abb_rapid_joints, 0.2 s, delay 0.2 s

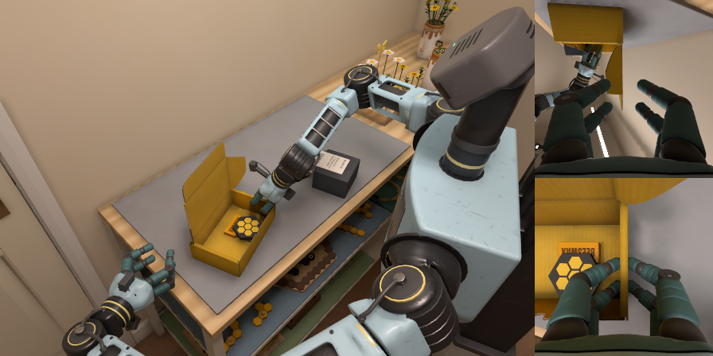R joints 81 41 -102 119 -134 75 -2, 472 -108 57, 47 0 -88, 0 -100 0, 2, tips 19 -9 130, 19 10 130, -19 10 130, -19 -9 131. L joints 58 52 -68 60 -22 76 -12, 557 214 161, 11 -98 -18, 99 11 1, 34, tips 18 25 131, 19 -25 131, -19 -25 131, -19 25 131. Torso joints 678. Base. Camera 148 548 846, 30 -66 -69, -91 -42 0
T_ROB_R: MoveAbsJ [81.0,40.6,-102.5,118.8,-133.8,74.6,-2.4], vmax, fine, tool0;
T_ROB_R: g_MoveTo 2.4;
T_ROB_R: Set_thumb [18.7,-8.8,129.9];
T_ROB_R: Set_index [18.6,9.8,130.4];
T_ROB_R: Set_middle [-18.6,9.6,130.3];
T_ROB_R: Set_ring [-18.6,-8.8,130.6];
T_ROB_L: MoveAbsJ [57.9,51.6,-67.7,59.6,-22.3,76.3,-11.5], vmax, fine, tool0;
T_ROB_L: g_MoveTo 33.7;
T_ROB_L: Set_thumb [18.4,24.9,131.2];
T_ROB_L: Set_index [18.6,-25.0,130.9];
T_ROB_L: Set_middle [-18.6,-24.5,131.2];
T_ROB_L: Set_ring [-18.6,25.0,130.8];
Set_torso [678.0];
Set_base [0.0,0.0,0.0];

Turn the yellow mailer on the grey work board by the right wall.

T_ROB_R: MoveAbsJ [81.0,40.6,-102.4,118.8,-133.8,74.6,-2.4], vmax, fine, tool0;
T_ROB_R: g_MoveTo 0.0;
T_ROB_R: Set_thumb [18.7,19.2,111.5];
T_ROB_R: Set_index [18.6,-31.0,96.2];
T_ROB_R: Set_middle [-18.6,-31.2,94.5];
T_ROB_R: Set_ring [-18.6,32.3,96.6];
T_ROB_L: MoveAbsJ [57.9,51.5,-67.8,59.4,-22.3,76.3,-11.5], vmax, fine, tool0;
T_ROB_L: g_MoveTo 33.9;
T_ROB_L: Set_thumb [18.4,25.3,131.5];
T_ROB_L: Set_index [18.6,-25.4,131.0];
T_ROB_L: Set_middle [-18.6,-24.9,131.2];
T_ROB_L: Set_ring [-18.6,25.4,130.9];
Set_base [0.2,0.4,0.0];
